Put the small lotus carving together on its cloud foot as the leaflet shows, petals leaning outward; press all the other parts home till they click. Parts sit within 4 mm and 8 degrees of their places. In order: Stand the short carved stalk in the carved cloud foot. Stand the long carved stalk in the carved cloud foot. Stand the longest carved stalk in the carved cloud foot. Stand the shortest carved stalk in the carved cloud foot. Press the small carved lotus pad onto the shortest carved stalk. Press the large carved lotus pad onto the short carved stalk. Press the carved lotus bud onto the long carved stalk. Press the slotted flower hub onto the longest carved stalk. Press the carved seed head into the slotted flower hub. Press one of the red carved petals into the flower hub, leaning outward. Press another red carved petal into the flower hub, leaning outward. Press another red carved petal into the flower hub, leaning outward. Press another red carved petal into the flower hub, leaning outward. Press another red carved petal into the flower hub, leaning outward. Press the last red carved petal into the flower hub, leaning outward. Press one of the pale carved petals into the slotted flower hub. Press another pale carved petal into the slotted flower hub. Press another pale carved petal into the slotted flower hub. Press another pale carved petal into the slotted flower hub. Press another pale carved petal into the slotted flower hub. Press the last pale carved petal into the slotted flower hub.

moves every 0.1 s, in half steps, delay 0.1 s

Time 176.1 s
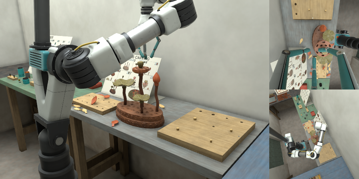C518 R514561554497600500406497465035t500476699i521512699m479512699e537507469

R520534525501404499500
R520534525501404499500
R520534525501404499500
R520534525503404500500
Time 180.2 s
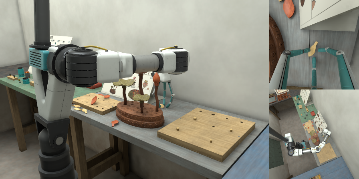C518 R538637577497600499595503532033t500477700i520512700m480511700e537554489

Rt500503500i498499500m502499500
Rt500506500i496497500m505497500
Rt500506500i496497500
Rt500506500i496497500m505497500
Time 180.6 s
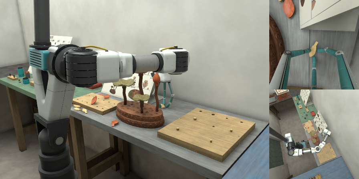C518 R538637577497600499595503532025t500481700i517510700m483510700e537554489

Rt500506500i495498500m505497500
Rt500506500i495498500m501500500
Rt500500499i495498500
Ri495497500
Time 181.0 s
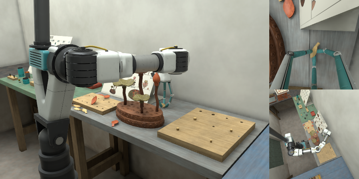C518 R538637577497600499595503532015t500487700i512508700m487508700e537554489

Rt500505498i496497498m506496498
Rt500511497i493495496m511493496
Rt500511498i493495496m512493496
Ri494495497m507495497
